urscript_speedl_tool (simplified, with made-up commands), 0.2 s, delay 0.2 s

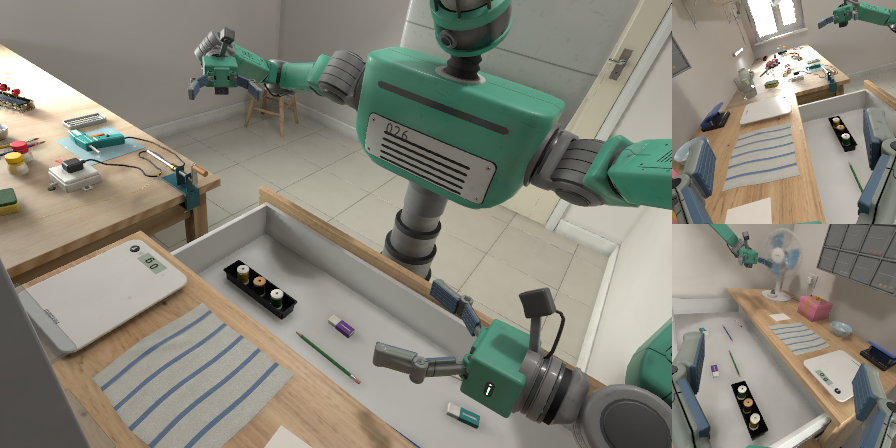R -183 331 839, 32 12 -94, -95 1 -32, 116. L 131 350 307, -79 12 60, 61 5 79, 116. Base. Camera 737, 9 60 80, 99 -14 0

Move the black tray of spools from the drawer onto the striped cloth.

right: speedl(in_tool([-0.150, 0.007, 0.113, 0.27, -0.56, -0.24]), a=5)
right: rq_move(18)
left: speedl(in_tool([-0.105, 0.107, 0.187, -0.02, -0.46, -0.04]), a=5)
left: rq_move(18)
set_base([0.000, 0.000, 0.00])
